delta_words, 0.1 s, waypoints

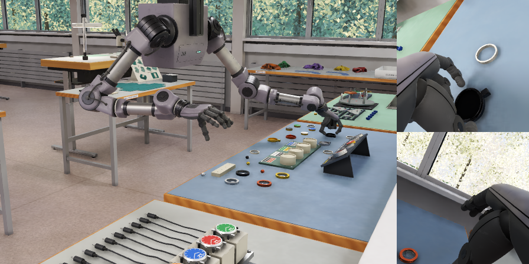R 69 373 1499, 59 78 -18, 61 -59 -53, 96, tips 15 -12 123, 26 105 124, 5 106 125, -16 106 122, -40 102 103. L 665 551 2162, -1 100 0, -93 -1 -38, 35, tips 15 -12 113, 24 -81 114, 5 -43 75, -11 -40 66, -27 -37 60. Base. Camera 563, 0 24 97, 100 -1 0

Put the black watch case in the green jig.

R right 0 tipaway 0 L right 1 down 7 tipaway 0 close 1t500500500i500500500m500500500r500500500l500500500 B500500500
